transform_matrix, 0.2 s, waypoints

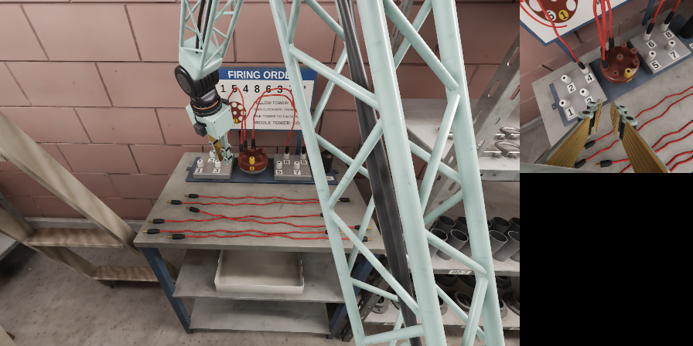R 801 176 147, 29 -14 -95, -76 -64 -14, 23. Base. Head -12 37. Camera 65 192 612, 78 -17 -60, -21 -98 0
matrix: 0.583 -0.758 0.292 0.801 -0.759 -0.637 -0.137 0.176 0.290 -0.142 -0.946 0.147; gripper: 0.023
base: 0.000 0.000 0.000
head: -0.211 0.643

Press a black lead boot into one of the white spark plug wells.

matrix: 0.464 -0.865 0.191 0.776 -0.886 -0.459 0.072 0.202 0.025 -0.202 -0.979 0.127
head: -0.212 0.643
